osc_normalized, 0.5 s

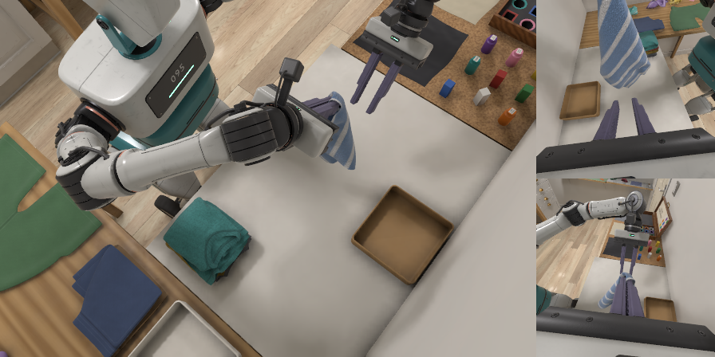R 526 19 393, 9 70 -70, 99 -13 -1, 2. L 548 144 235, -8 -64 -77, -99 13 0, 30. Base. Camera 692 -330 1065, -26 25 -93, 85 52 -10

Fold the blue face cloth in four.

[0.004, 0.020, 0.030, -0.006, -0.032, 0.001, 0.96, 0.001, 0.089, -0.067, -0.207, 0.032, -0.001, 0.37, 0.000, 0.000, 0.000]
